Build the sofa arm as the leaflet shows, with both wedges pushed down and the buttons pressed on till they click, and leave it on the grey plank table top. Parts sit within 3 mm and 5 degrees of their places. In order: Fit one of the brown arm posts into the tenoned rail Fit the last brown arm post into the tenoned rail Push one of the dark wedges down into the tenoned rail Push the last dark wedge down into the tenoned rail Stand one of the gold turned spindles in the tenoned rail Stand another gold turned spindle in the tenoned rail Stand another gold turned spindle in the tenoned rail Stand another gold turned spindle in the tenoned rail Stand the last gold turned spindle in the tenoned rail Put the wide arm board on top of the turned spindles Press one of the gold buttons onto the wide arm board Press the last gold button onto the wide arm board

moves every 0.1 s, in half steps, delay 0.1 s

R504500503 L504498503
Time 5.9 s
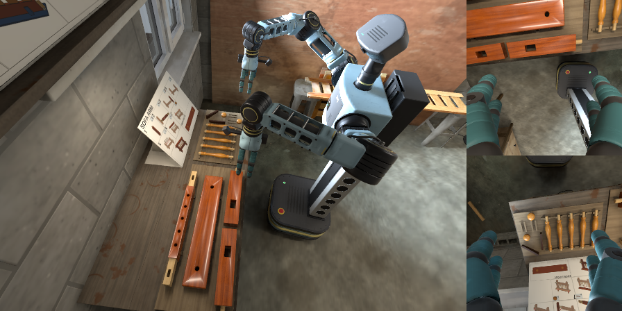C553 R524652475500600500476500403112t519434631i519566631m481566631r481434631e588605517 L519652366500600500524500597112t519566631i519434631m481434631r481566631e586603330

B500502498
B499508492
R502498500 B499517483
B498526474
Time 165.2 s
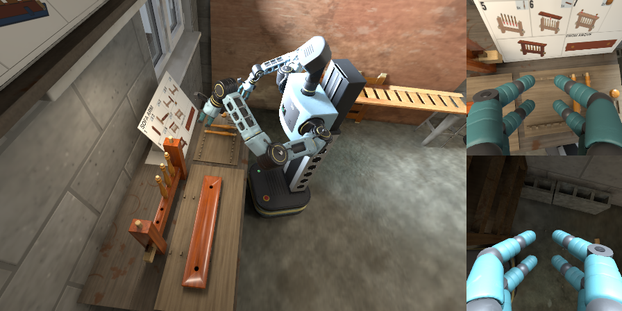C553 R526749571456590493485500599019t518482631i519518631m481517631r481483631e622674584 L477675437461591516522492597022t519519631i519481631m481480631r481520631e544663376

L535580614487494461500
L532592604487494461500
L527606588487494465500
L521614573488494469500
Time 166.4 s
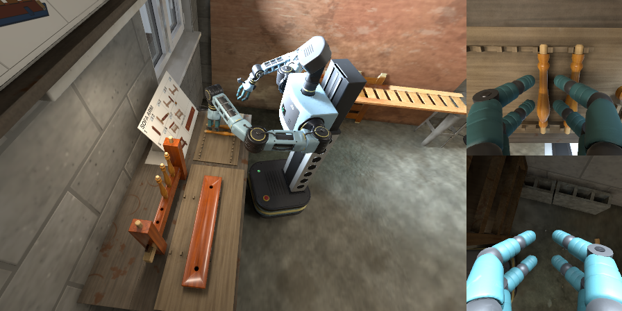C553 R526749571456590493485500599019t518482631i519518631m481517631r481483631e622674584 L485717465500600500513500599022t519519631i519481631m481480631r481520631e532674406

L502504500
hold
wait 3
L502498496
hold
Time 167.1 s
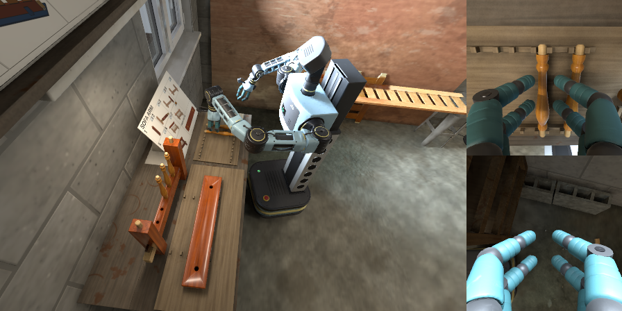C553 R526749571456589493485500599019t518482631i519518631m481517631r481483631e622674584 L485718466500600500513500599022t519519631i519481631m481480631r481520631e532675406

hold
hold
hold
L504510498
L506522496
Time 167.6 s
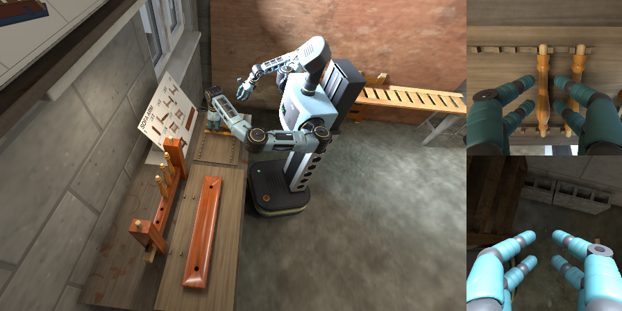C553 R526749571456589493485500599019t518482631i519518631m481517631r481483631e622674584 L485718465500600500513500599022t519519631i519481631m481480631r481520631e532675406

L506532496
L504536496
L502532498500500502500
L502528498
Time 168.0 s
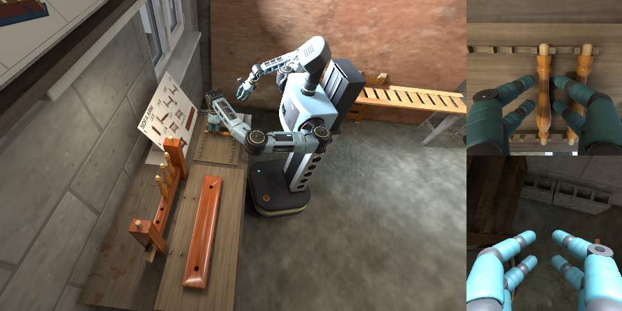C553 R526749571456589493485500599019t518482631i519518631m481517631r481483631e622674584 L486723465500600500513500599022t519519631i519481631m481480631r481520631e532677405

hold
L502508498
L502502498500500500500
hold
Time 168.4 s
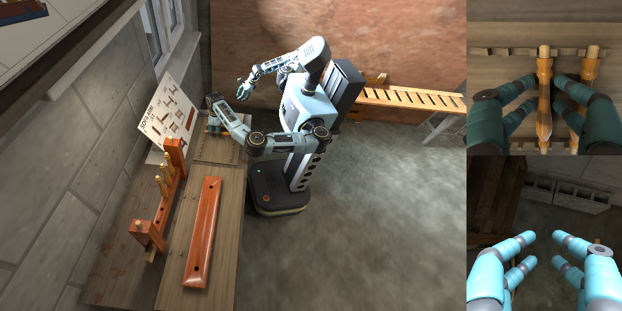C553 R526749571456589493485500599019t518482631i519518631m481517631r481483631e622674584 L486726465499600500513500599022t519519631i519481631m481480631r481520631e532679404

hold
L502498500
Lt500494500i500504501m500505500r500494500
hold
Lt500494500m500505500r500494500
Lt500495500i500505500m500505500r500494500
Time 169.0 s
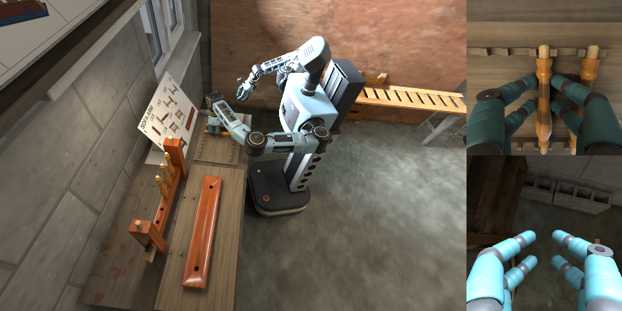C553 R526749571456589493485500599019t518482631i519518631m481517631r481483631e622674584 L486726465500600500513500599014t519514631i519484631m481484631r481515631e532679404

Li500506500m500503500r500499500
Lt500494497i500509496m500509496r500490496
Lt500489494i500517492m500518492r500482491
Lt500487493i500519490m500520490r500479489
L502490498t500487494i500520490m500521490r500478489
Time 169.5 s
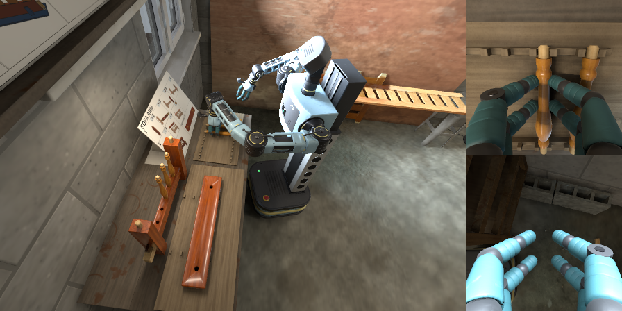C553 R526749571456589493485500599019t518482631i519518631m481517631r481483631e622674584 L486726465500600500513500599007t519511630i519487631m481486631r481513631e532679404

L502472498t500486494i500521489m500523489r500477488
L502446498i500522489
L502418500
L502394496500500502500
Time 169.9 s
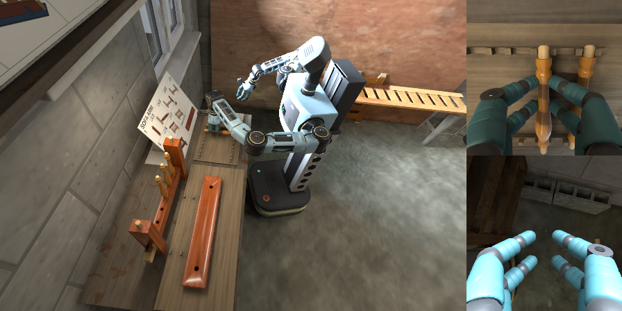C553 R526749571456590493485500599019t518482631i519518631m481517631r481483631e622674584 L486723465500600500513500599007t519511630i519488631m481486631r481512631e532677405

L499376488502500506500
L494370468505502516500
L484378441510504525500
L475392414511506535500
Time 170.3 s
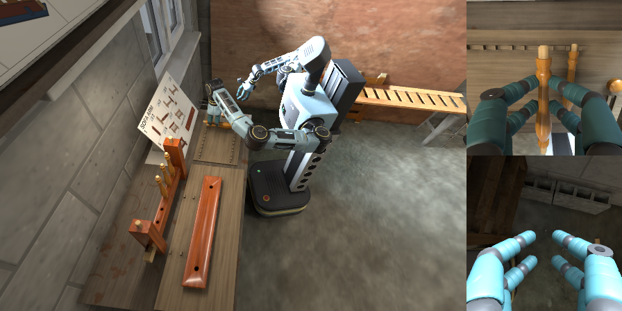C553 R526749571456589493485500599019t518482631i519518631m481517631r481483631e622674584 L485702463495600502513499599007t519511630i519488631m481486631r481512631e533666402

L468406392513506539500
L465416382513506541500
L463424376513504541500
L463428374511504541500
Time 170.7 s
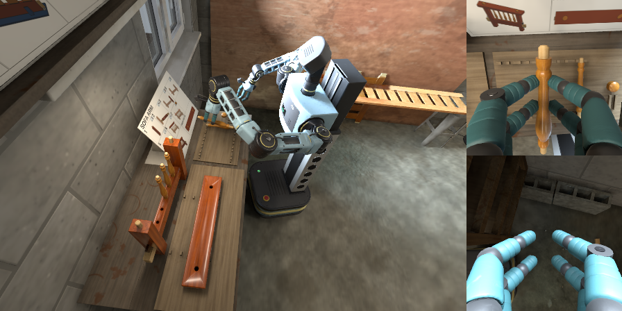C553 R526749571456589493485500599019t518482631i519518631m481517631r481483631e622674584 L480688449476597508517495599007t519511630i519488631m481486631r481512631e537663388

L461432375511504539500
L460434373509504539500
L460436371511504539500
L460436371509504541500
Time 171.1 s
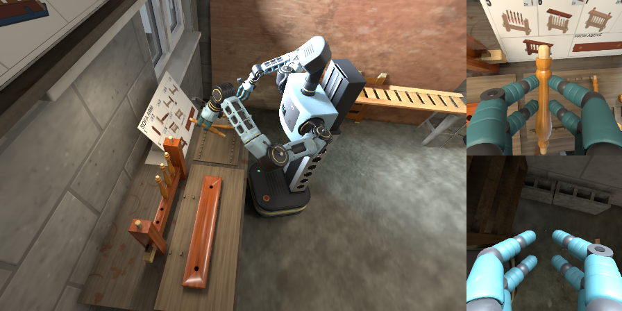C553 R526749571456589493485500599019t518482631i519518631m481517631r481483631e622674584 L472676427453587516521493598007t519511630i519488631m481486631r481512631e547664370

L460438371511504541500
L460438371509504541500
L460438371509504541500
L458438371509502541500
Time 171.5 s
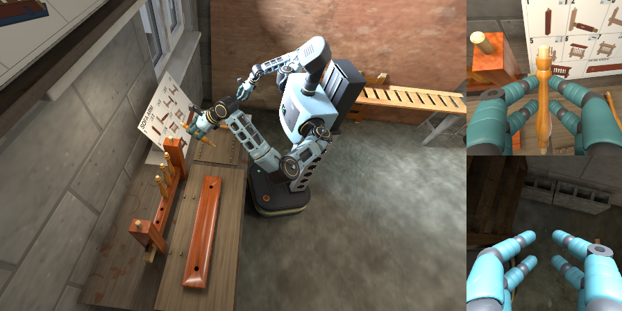C553 R526749571456589493485500599019t518482631i519518631m481517631r481483631e622674584 L464665406436573522525492596007t519511630i519488631m481486631r481512631e556667360

L458436371509502541500
L458436373509502541500
L460438373509502541500
L460440373509502543500
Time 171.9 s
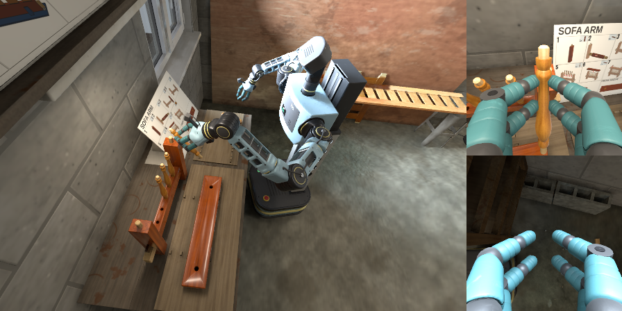C553 R526749571456589493485500599019t518482631i519518631m481517631r481483631e622674584 L458656388424559527528493596007t519511630i519488631m481486631r481512631e560669356

L458442371509502543500
L456444371509500545500
L456448369509500545500
L454466369510500549500
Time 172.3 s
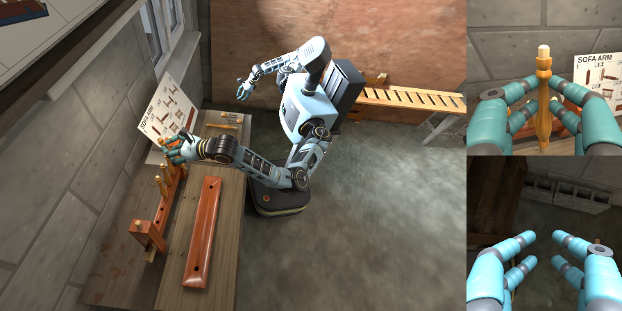C553 R526749571456589493485500599019t518482631i519518631m481517631r481483631e622674584 L450645365412535531532496595007t519511630i519488631m481486631r481512631e560670356

L454490367512500553500
L459534385510498549500
L470580416509498539500
L482612449506498526500t500487494m500523488
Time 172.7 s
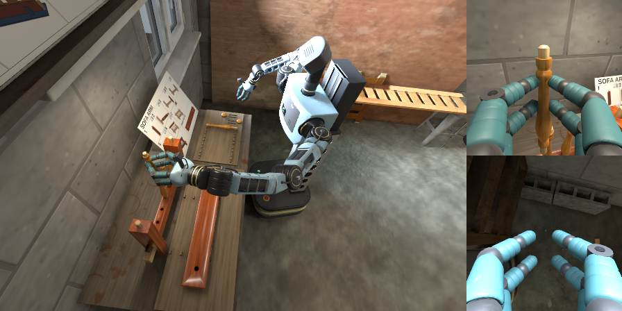C553 R526749571456589493485500599019t518482631i519518631m481517631r481483631e622674584 L444642347406511534534499594007t519511630i519488631m481486631r481512631e556671359

L492620477
L499610490
L502594498500498502500
L502576502
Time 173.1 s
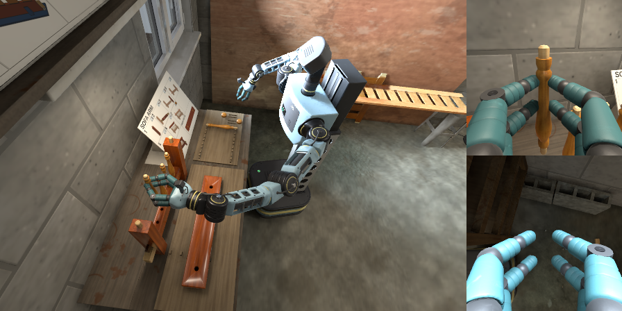C553 R526749571456589493485500599019t518482631i519518631m481517631r481483631e622674584 L441662340406500533533500594007t519511630i519488631m481486631r481512631e557685359

L502558502
L502540502
L502522502
hold
